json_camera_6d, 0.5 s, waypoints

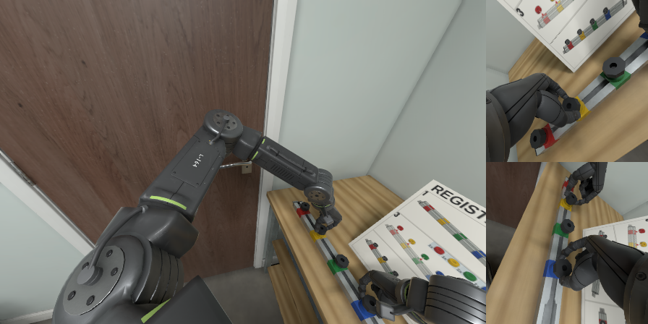R 305 333 383, -4 92 39, 21 -38 90, 13, tips 5 21 103, 25 54 105, 6 38 53, -8 34 48, -18 34 44. L 264 222 541, -20 82 54, -97 -9 -22, 15, tips 17 -20 104, 12 -59 105, 5 -37 54, -8 -35 48, -18 -34 44. Base. Camera 548, 0 -82 -57
{"right": {"position": [0.305, 0.333, 0.383], "rotation": [-0.978, -0.120, 0.173, 0.206, -0.379, 0.902], "gripper": 0.013, "thumb": [0.005, 0.021, 0.103], "index": [0.025, 0.054, 0.105], "middle": [0.006, 0.038, 0.053], "ring": [-0.008, 0.034, 0.048], "little": [-0.018, 0.034, 0.044]}, "left": {"position": [0.264, 0.222, 0.541], "rotation": [0.133, 0.565, -0.814, -0.971, -0.090, -0.221], "gripper": 0.015, "thumb": [0.017, -0.020, 0.104], "index": [0.012, -0.059, 0.105], "middle": [0.005, -0.037, 0.054], "ring": [-0.008, -0.035, 0.048], "little": [-0.018, -0.034, 0.044]}, "base": [0.000, 0.000, 0.000]}

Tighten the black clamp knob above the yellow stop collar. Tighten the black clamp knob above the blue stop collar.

{"right": {"position": [0.304, 0.332, 0.384], "rotation": [-0.080, -0.564, 0.822, 0.979, 0.109, 0.170], "gripper": 0.001, "thumb": [0.022, 0.052, 0.091], "index": [0.018, 0.029, 0.092], "middle": [0.006, 0.038, 0.053], "ring": [-0.009, 0.036, 0.047], "little": [-0.018, 0.034, 0.044]}, "left": {"position": [0.263, 0.222, 0.543], "rotation": [-0.911, 0.234, -0.340, -0.405, -0.663, 0.629], "gripper": 0.000, "thumb": [0.013, -0.045, 0.095], "index": [0.017, -0.032, 0.095], "middle": [0.005, -0.038, 0.053], "ring": [-0.008, -0.035, 0.047], "little": [-0.018, -0.035, 0.043]}, "base": [0.000, 0.000, 0.000]}
